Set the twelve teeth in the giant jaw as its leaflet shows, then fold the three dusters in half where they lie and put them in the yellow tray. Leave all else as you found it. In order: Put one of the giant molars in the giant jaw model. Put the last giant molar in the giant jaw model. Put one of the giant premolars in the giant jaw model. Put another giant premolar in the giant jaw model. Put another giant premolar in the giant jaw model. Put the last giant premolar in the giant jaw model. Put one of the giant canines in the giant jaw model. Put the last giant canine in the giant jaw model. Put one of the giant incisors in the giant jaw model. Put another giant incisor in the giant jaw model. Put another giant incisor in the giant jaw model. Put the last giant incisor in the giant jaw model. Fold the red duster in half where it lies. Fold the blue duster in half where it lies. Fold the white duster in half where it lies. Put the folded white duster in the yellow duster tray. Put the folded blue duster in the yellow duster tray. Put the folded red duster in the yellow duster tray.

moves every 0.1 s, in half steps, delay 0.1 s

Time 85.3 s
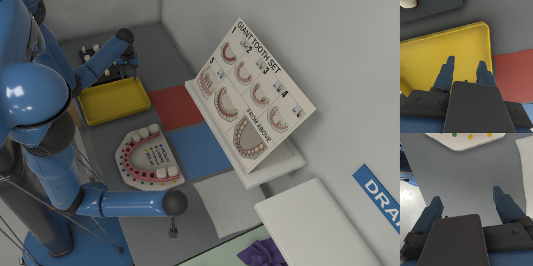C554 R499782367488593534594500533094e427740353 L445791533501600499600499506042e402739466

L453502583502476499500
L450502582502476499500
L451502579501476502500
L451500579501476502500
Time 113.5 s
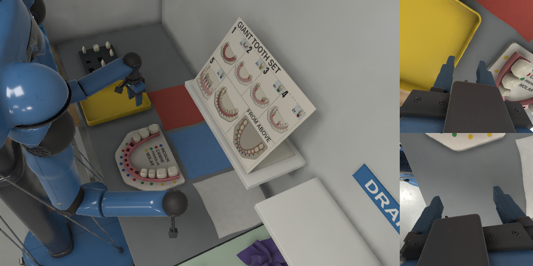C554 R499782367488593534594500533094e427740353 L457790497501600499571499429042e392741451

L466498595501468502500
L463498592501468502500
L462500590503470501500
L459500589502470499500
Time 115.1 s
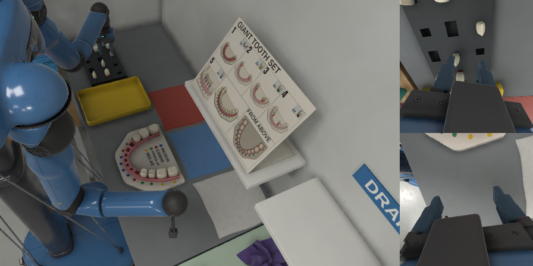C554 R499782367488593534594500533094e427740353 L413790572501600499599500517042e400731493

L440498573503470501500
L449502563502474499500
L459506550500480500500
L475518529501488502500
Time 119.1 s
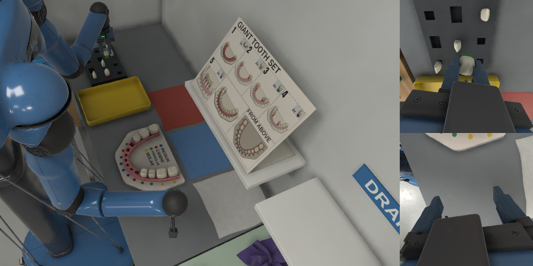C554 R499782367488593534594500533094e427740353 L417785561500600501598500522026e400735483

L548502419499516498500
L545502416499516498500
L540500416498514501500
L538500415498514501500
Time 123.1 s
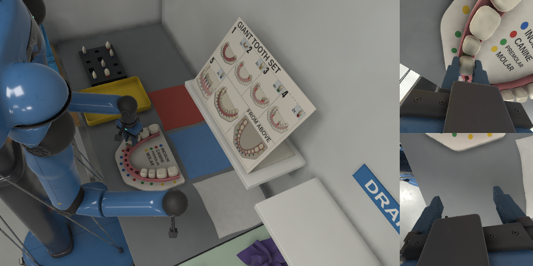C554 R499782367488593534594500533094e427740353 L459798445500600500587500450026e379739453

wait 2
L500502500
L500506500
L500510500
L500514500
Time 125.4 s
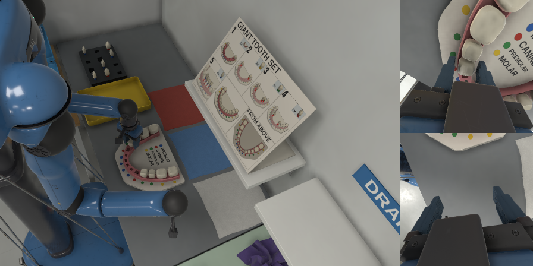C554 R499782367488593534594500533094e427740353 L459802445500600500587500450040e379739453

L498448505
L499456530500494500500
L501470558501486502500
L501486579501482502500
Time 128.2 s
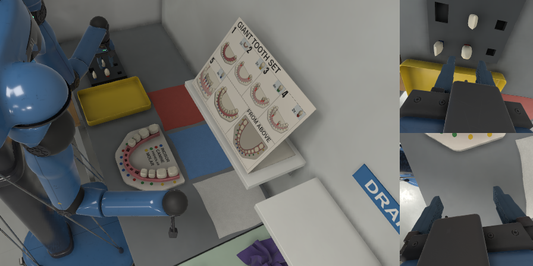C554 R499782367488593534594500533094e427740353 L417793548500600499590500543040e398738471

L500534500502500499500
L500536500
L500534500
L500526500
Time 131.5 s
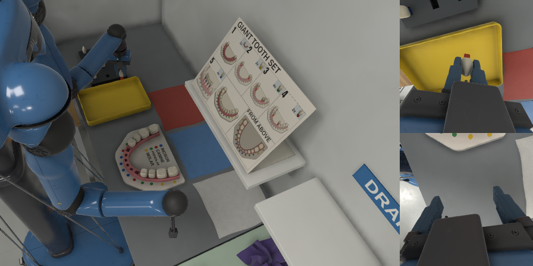C554 R499782367488593534594500533094e427740353 L440785528500600500600500499021e399740461

L556500446500532500500
L553500443499532498500
L550500442499534498500
L545498440499534498500
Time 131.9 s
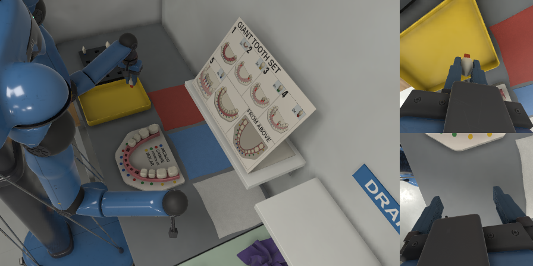C554 R499782367488593534594500533094e427740353 L453786516500600501596500473021e399740458

L540498437498534501500
L537500434498534501500
L534500433499534498500
L528500433499534498500
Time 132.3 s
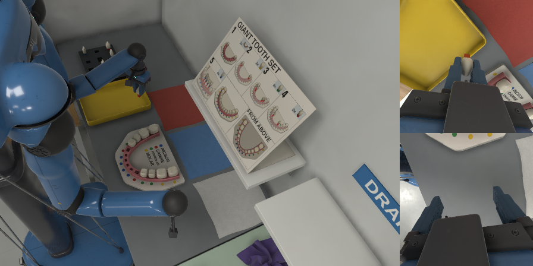C554 R499782367488593534594500533094e427740353 L462785502499600500586501448021e399740456

L524500435500532500500
L520500434498532501500
L515500434497534499500
L513500433499534498500
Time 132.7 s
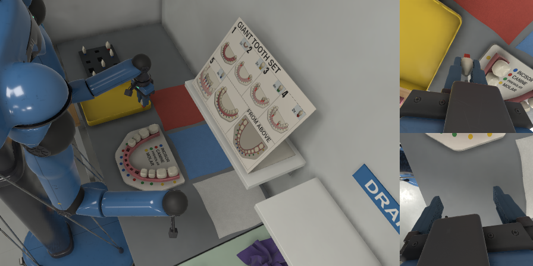C554 R499782367488593534594500533094e427740353 L468786487500600501570501428021e397740454

L512500431500534500500
L508502428498534501500
L504502428498534501500
L501500426500534500500
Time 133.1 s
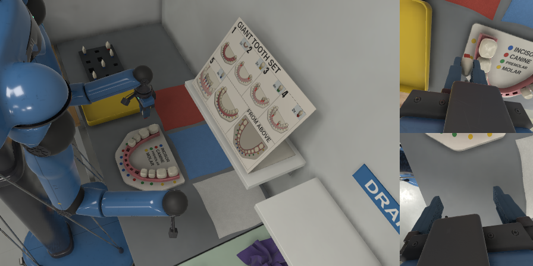C554 R499782367488593534594500533094e427740353 L471786471500600500548500412021e394741452

L498500423499532498500
L496500422497532499500
L494500423498534501500
L493500421498534501500
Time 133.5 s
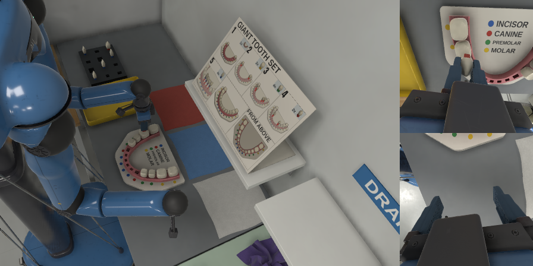C554 R499782367488593534594500533094e427740353 L471786454501600501524500403021e391741452

L495500420498534501500
L495500420498534501500
L493502421500534500500
L493502421500532500500
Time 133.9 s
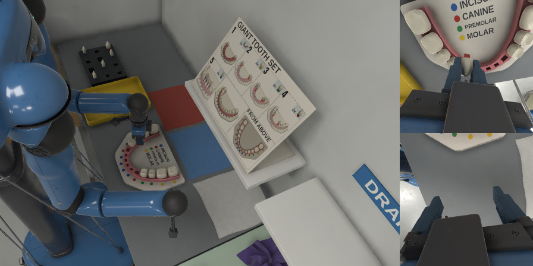C554 R499782367488593534594500533094e427740353 L469786436500600500497500400021e392741452

L496500422498532501500
L496502424498534501500
L495510431498532501500
L497528454498520501500
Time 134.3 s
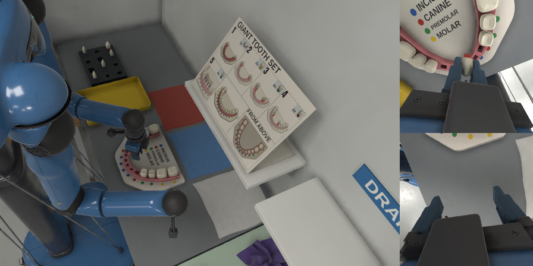C554 R499782367488593534594500533094e427740353 L468787419500600501472501404021e396741451

L498546479
L500542494
L500526500
L501512502
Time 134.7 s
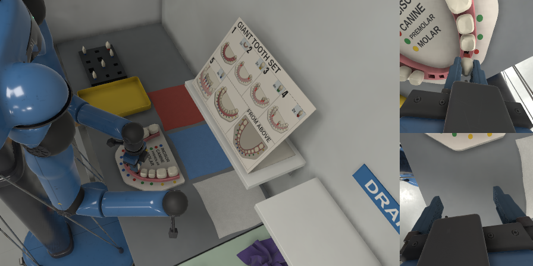C554 R499782367488593534594500533094e427740353 L468795412500600500463500407021e397740450

hold
hold
hold
L499502498500502500500
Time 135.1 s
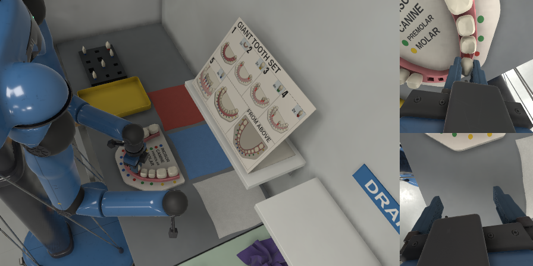C554 R499782367488593534594500533094e427740353 L468796413500600500463500407021e397740450

L497504499
L500504500
L500506500
L500506500
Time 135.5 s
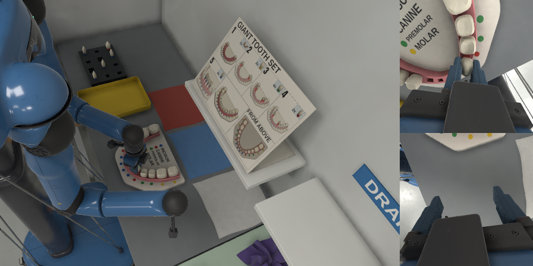C554 R499782367488593534594500533094e427740353 L468797413500600500463500407021e397740450

L500506500
L500504500
L500504500
hold
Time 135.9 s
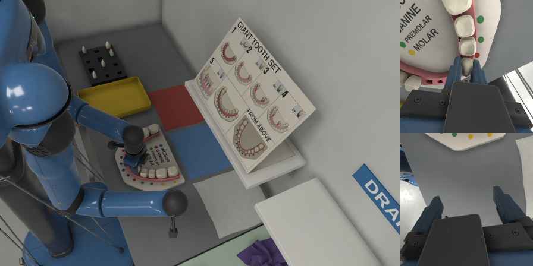C554 R499782367488593534594500533094e427740353 L468799412500600500463500407021e397740450

hold
hold
L500502500
L500506500
L500510500
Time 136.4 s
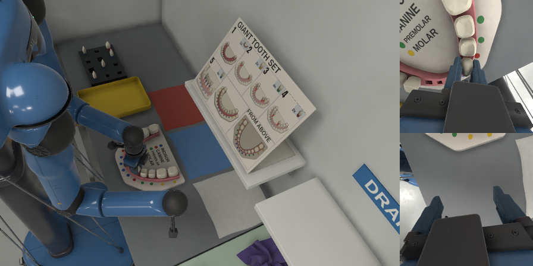C554 R499782367488593534594500533094e427740353 L468799413500600500463500407021e397740450

L500512500
L500514500
L500514500
L500510500
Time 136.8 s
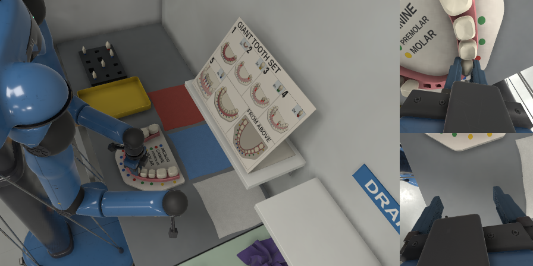C554 R499782367488593534594500533094e427740353 L468802413500600500463500407021e397740450

L500508500
hold
hold
hold
L500506500500500500517
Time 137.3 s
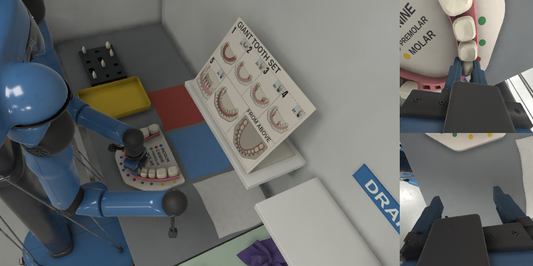C554 R499782367488593534594500533094e427740353 L468803413500600500463500407021e397740450

hold
hold
L500502500
hold
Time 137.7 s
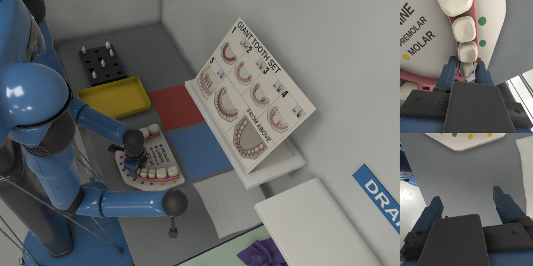C554 R499782367488593534594500533094e427740353 L468804413500600500463500407038e397741450

hold
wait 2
L500492500
L500482500
L500466500
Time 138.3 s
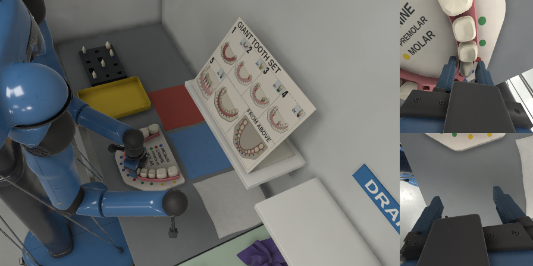C554 R499782367488593534594500533094e427740353 L468803413500600500463500407038e397740450

L499452503
L497448514500494500500
L495454530500488500500
L492472557500480500500
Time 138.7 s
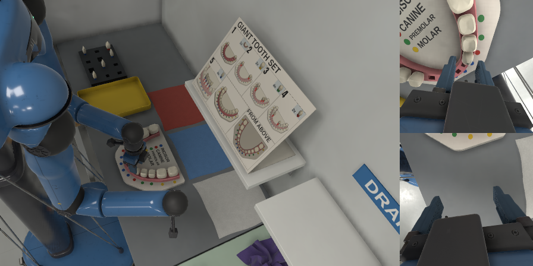C554 R499782367488593534594500533094e427740353 L467794414500600500464500407038e396741451

L491490583500472500500
L489500594500468500500
L488500597503466501500
L488500595503466501500
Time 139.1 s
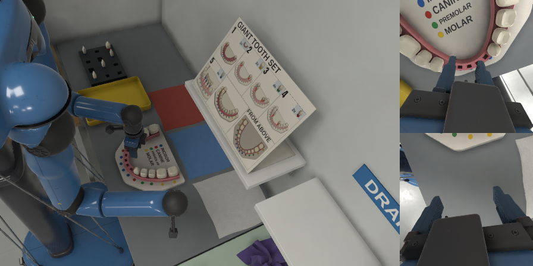C554 R499782367488593534594500533094e427740353 L465790430500600499483499401038e389740453

L489500594502466499500
L490498596502466499500
L488498597502466499500
L488500597500466500500
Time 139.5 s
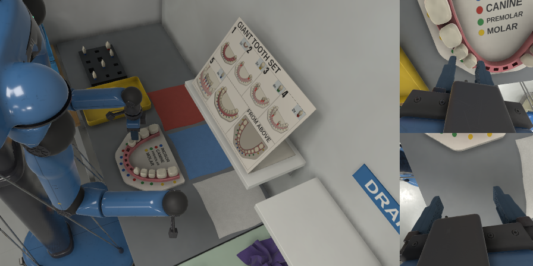C554 R499782367488593534594500533094e427740353 L463790452500600500510500400038e383740452

L490500596500466500500
L490500596503466501500
L488500597503466501500
L486498596503466501500
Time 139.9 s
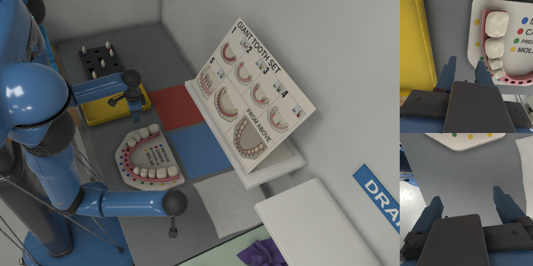C554 R499782367488593534594500533094e427740353 L460790473500600499535499406038e384740449

L486498596503466501500
L483500595502466499500
L482500593502466499500
L480498592503466501500
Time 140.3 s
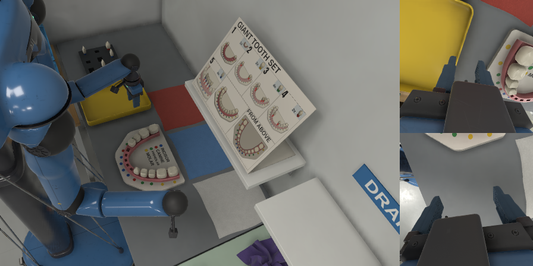C554 R499782367488593534594500533094e427740353 L456789494501600499558499419038e390740450

L480498592503466501500
L477500590503466501500
L475500589501466502500
L473498590500468500500
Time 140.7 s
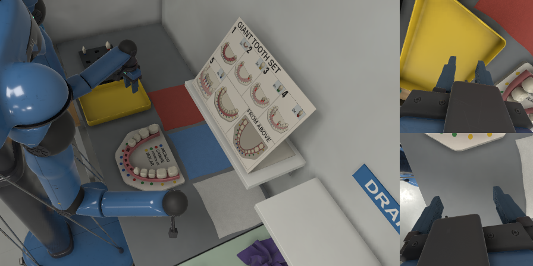C554 R499782367488593534594500533094e427740353 L451789514500600500578500437038e397740456

L472498593502468499500
L467500592503468501500
L465498591501468502500
L464498589500466500500
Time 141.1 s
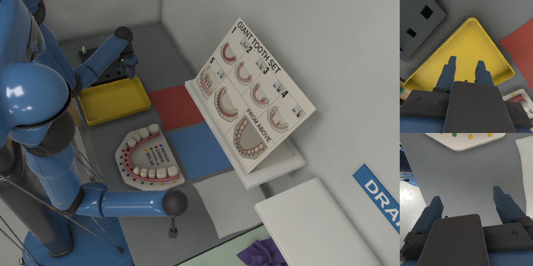C554 R499782367488593534594500533094e427740353 L444789534500600500591500458038e402739466

L461498588502466499500
L458500585503468501500
L455498584501468502500
L454498585500466500500
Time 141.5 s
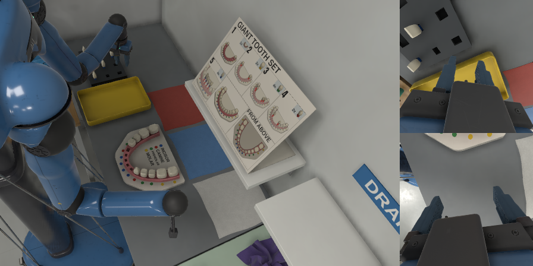C554 R499782367488593534594500533094e427740353 L435789553500600500599500483038e405735480

L454498585502466499500
L453498583503468501500
L453498583501468502500
L453498583500466500500
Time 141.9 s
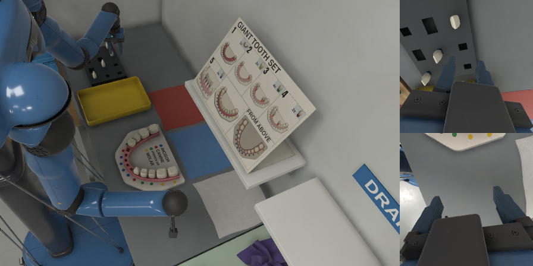C554 R499782367488593534594500533094e427740353 L425789572500600500600500509038e405729495

L455498582502466499500
L457500577502470499500
L462500568501474502500
L474498549501480502500
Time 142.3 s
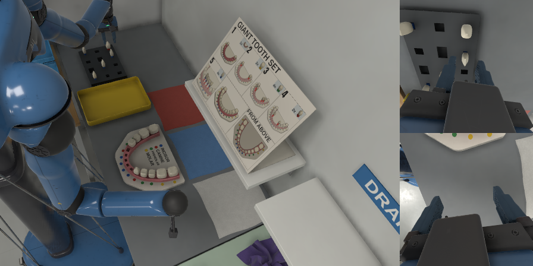C554 R499782367488593534594500533094e427740353 L414789590501600500594500534038e402717513

L484496530502488499500
L492498512
hold
hold
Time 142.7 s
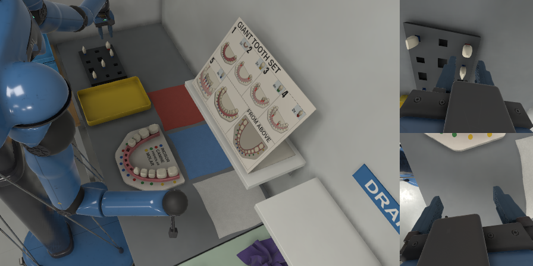C554 R499782367488593534594500533094e427740353 L410789598500600500590500543038e401708522

hold
R500500500
R500510500e500510500 L500510500e500510500
R500526500e500526500 L500526500e500526500
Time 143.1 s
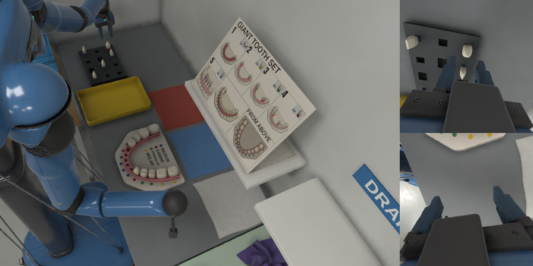C554 R499782367488593534594500533094e427740353 L410789598500600500590500543038e401708521

R500540500e500538500 L500540500e501536502
R500548500e498540501 L500546500e501536504
R500546500e498540501 L501546502e501534504
R500540500e500540500 L501540502e501538502
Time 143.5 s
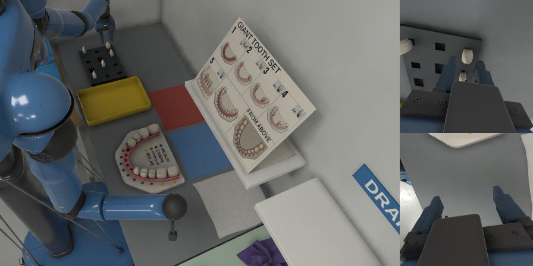C554 R499790367488593534594500533094e427747353 L410797598500600500590500543038e401714522

R500530500e502540499 L499530498e500546496
Re502526499 L499514498e500534494
hold
R499500498
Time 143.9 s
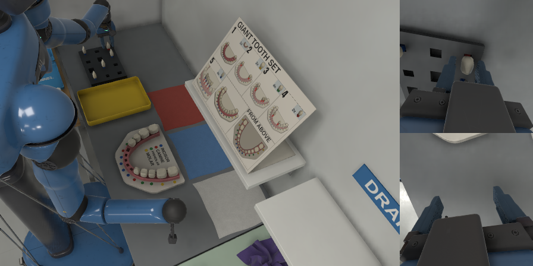C554 R499797367488593534594500533094e427755353 L410804598500600500590500543038e401723521

hold
hold
L503502501
L503504501
